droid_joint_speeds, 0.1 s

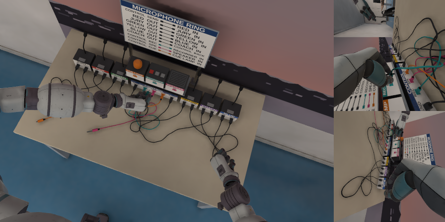R joints 123 94 -135 127 31 -23 -8, 561 -441 214, 62 -35 -70, 49 87 0, 11, tips 21 35 153, 23 80 155, 9 54 92. L joints 85 45 -102 104 0 -13 14, 735 18 156, 81 -14 -57, 11 99 -10, 0, tips 20 -44 153, 24 -71 156, 9 -56 78. Torso joints 547. Base. Camera 218 -181 1477, 34 5 -94, 34 -94 7

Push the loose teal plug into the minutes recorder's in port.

[0.00, 0.00, 0.00, 0.00, 0.00, 0.00, 0.00, 0.91, 0.000, 0.000, 0.000, 0.000, 0.000, 0.000, 0.000, 0.000, 0.000, -0.06, -0.17, 0.11, -0.16, 0.03, -0.25, 0.06, 1.00, 0.000, 0.000, 0.000, 0.000, 0.000, 0.000, 0.000, 0.000, 0.000, 0.000, 0.000, 0.000, 0.00]
